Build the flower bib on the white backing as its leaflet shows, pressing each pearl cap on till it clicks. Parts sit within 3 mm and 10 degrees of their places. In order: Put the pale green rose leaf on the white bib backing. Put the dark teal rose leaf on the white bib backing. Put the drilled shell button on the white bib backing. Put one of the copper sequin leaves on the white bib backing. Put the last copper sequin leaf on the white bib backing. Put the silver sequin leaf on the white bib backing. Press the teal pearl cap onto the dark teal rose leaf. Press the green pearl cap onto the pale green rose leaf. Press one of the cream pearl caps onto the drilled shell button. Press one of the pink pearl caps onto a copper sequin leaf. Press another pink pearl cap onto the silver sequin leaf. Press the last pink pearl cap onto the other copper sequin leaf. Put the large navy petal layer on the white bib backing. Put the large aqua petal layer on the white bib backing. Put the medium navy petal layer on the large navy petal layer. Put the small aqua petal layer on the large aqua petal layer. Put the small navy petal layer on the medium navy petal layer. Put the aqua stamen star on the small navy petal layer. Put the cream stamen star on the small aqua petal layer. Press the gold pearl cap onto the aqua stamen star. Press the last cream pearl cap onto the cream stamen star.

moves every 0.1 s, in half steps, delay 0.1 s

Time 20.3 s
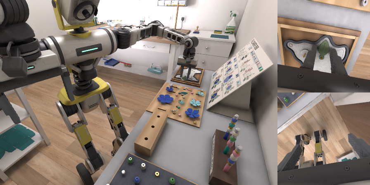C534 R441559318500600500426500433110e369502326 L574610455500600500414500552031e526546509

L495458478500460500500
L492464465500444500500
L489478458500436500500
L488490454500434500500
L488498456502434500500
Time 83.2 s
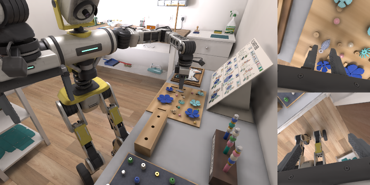C534 R441559318500600500426500433110e369502326 L557607419500600500471500404029e542552490

L499496498500542500500
L501500496500530500500
L501506494500518500500
L501506496500508500500
hold
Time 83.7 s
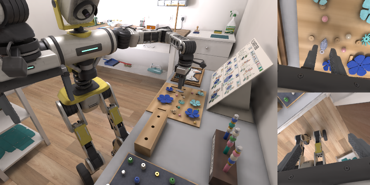C534 R441559318500600500426500433110e369502326 L557607418500600500444500417029e542553489

hold
L500512500500500500500
L500524500
L500526500500502500500e502496499
L502522500
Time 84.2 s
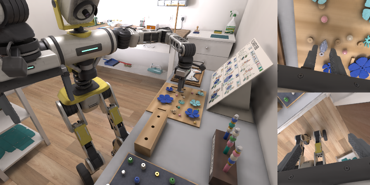C534 R441559318500600500426500433110e369502326 L557610418500600500443500418029e542553489

L502516500
L500512500
L500506500
hold
hold
L500500500500500500484
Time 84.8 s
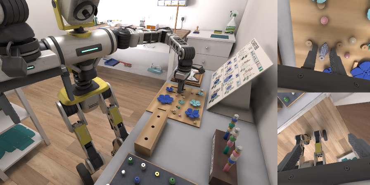C534 R441559318500600500426500433110e369502326 L558613418500600500442500418029e542553489

hold
hold
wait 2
L500496500500500500490
L500490500
L500480500
